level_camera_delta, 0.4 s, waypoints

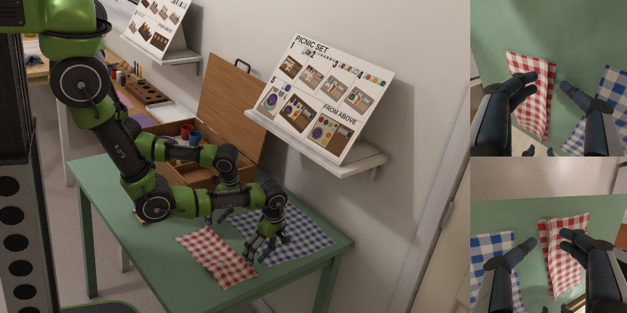R 151 980 1096, -33 91 -25, -72 -41 -56, 34, tips 0 -26 145, 12 25 147, -12 25 146. L 18 979 1278, -33 91 -25, 73 41 55, 34, tips 0 26 145, 12 -25 147, -12 -25 146. Base. Camera 1027, 4 49 87, 100 -9 0

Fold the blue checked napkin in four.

R615470578524508466501t500500500i500500500m500501500 L631471588524510465501t500500500i500500500m500500500 B500500500
